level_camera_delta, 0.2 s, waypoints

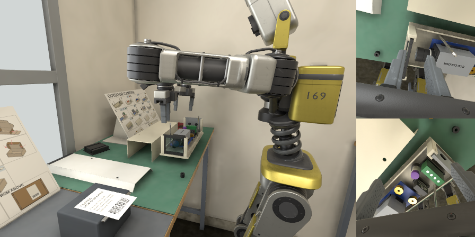R 32 187 1038, -8 99 -7, 78 11 61, 100. L -48 176 738, 2 100 6, 30 -6 95, 28. Base. Camera 368, 0 23 97, 100 -2 0

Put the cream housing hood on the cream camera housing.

R443509507496461504500 L456488520506500498540 B500500500
